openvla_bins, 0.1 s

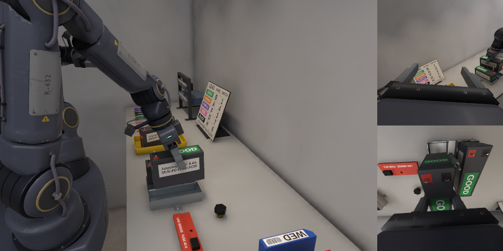R -30 101 715, 34 85 42, -29 -33 90, 51. L -342 -285 1007, 99 7 -11, -13 69 -71, 110. Camera 484, -4 -94 -35

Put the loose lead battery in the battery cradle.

127 136 131 128 129 129 86 128 128 128 128 128 128 255
